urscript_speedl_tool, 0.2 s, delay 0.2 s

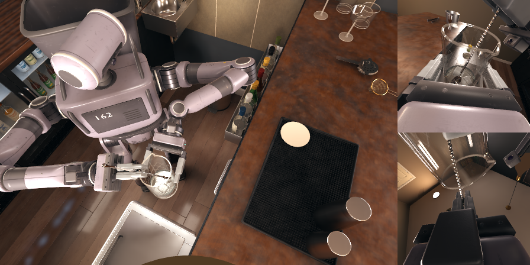R -167 547 188, 95 -31 -7, 1 -20 98, 8. L -140 664 215, -24 24 -94, -97 -1 24, 91. Camera 1924, -3 88 47, 100 4 0

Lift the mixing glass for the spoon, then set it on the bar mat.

speedl(in_tool([0.023, -0.003, -0.007, 0.02, 0.05, 0.03]), a=5) # right
rq_move(254) # right
speedl(in_tool([0.000, 0.000, 0.000, 0.00, 0.00, 0.00]), a=5) # left
rq_move(65) # left
